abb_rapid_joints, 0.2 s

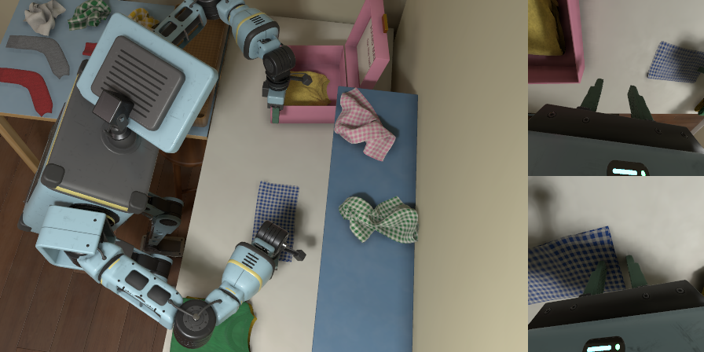R joints 114 32 -99 96 85 -77 65, 519 -129 794, 0 5 -100, 0 -100 -5, 36. L joints 137 62 -102 110 106 -81 46, 481 283 945, 1 -20 -98, -1 -98 20, 45. Torso joints 366. Base. Camera 578 -639 2399, -7 43 -90, 99 13 -1
T_ROB_R: MoveAbsJ [114.3,31.6,-98.7,96.4,85.1,-76.5,65.5], vmax, fine, tool0;
T_ROB_R: g_MoveTo 36.1;
T_ROB_L: MoveAbsJ [137.1,61.6,-102.4,109.7,106.3,-81.1,46.0], vmax, fine, tool0;
T_ROB_L: g_MoveTo 44.9;
Set_torso [366.5];
Set_base [0.0,0.0,0.0];

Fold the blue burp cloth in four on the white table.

T_ROB_R: MoveAbsJ [114.1,31.3,-98.9,96.1,84.5,-76.5,65.7], vmax, fine, tool0;
T_ROB_L: MoveAbsJ [137.0,61.5,-102.4,109.6,106.3,-81.1,45.9], vmax, fine, tool0;
Set_base [-0.1,0.0,0.0];
